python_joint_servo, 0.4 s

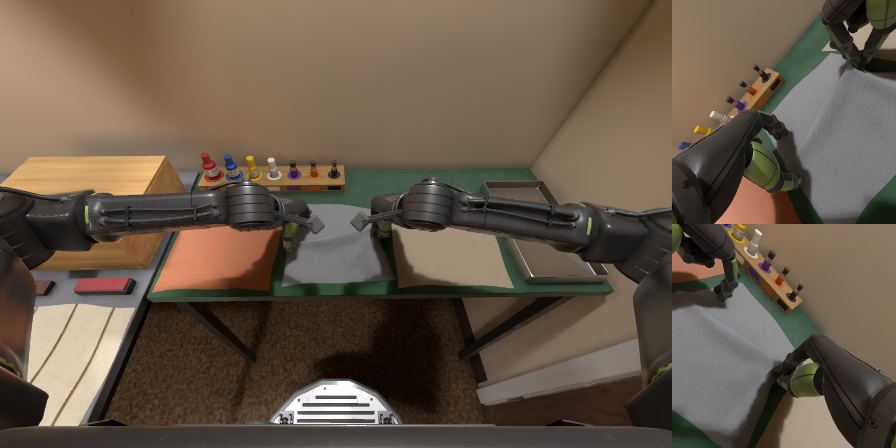R joints 71 42 -88 117 39 -70 68, 468 -100 40, -1 0 -100, 97 25 0, 0, tips 13 45 123, 23 47 125, 6 55 125, -10 43 56, -22 41 51. L joints 77 41 -96 116 41 -65 69, 464 91 34, -3 1 -100, -95 30 3, 60, tips 15 -9 124, 24 -84 126, 7 -84 125, -10 -40 66, -22 -39 60. Torso joints 382. Base. Head 0 52. Camera 98 0 544, 62 0 -79, 0 -100 0
right.servo_j([1.243, 0.737, -1.542, 2.040, 0.679, -1.218, 1.179])
right.gripper.move(0.000)
right.move_thumb(0.013, 0.045, 0.123)
right.move_index(0.023, 0.047, 0.125)
right.move_middle(0.006, 0.055, 0.125)
right.move_ring(-0.010, 0.043, 0.056)
right.move_little(-0.022, 0.041, 0.051)
left.servo_j([1.341, 0.712, -1.672, 2.018, 0.723, -1.142, 1.204])
left.gripper.move(0.060)
left.move_thumb(0.015, -0.009, 0.124)
left.move_index(0.024, -0.084, 0.126)
left.move_middle(0.007, -0.084, 0.125)
left.move_ring(-0.010, -0.040, 0.066)
left.move_little(-0.022, -0.039, 0.060)
torso.move(0.382)
base.move(0.000, 0.000, 0.000)
head.move(0.001, 0.906)

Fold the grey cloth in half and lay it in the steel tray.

right.servo_j([1.241, 0.737, -1.543, 2.040, 0.677, -1.217, 1.179])
right.move_thumb(0.018, 0.064, 0.115)
right.move_index(0.020, 0.039, 0.121)
right.move_middle(0.006, 0.048, 0.121)
right.move_little(-0.021, 0.041, 0.051)
left.servo_j([1.317, 0.704, -1.699, 1.996, 0.681, -1.112, 1.222])
left.move_little(-0.021, -0.039, 0.059)
head.move(-0.001, 0.905)
